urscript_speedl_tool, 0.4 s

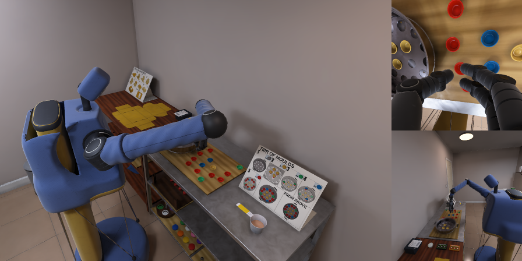R 41 955 1353, -14 97 21, 50 25 -83, 11, tips 0 -17 177, 15 16 178, -15 16 179. Base. Camera 1093, 1 52 85, 100 -2 0

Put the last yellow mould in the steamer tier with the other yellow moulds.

speedl(in_tool([0.041, 0.216, -0.034, 0.01, -0.02, -0.12]), a=5)
rq_move(238)
set_thumb([0.000, 0.000, 0.000])
set_index([0.000, 0.000, 0.000])
set_middle([0.000, 0.000, 0.000])
set_base([0.000, 0.000, 0.000])
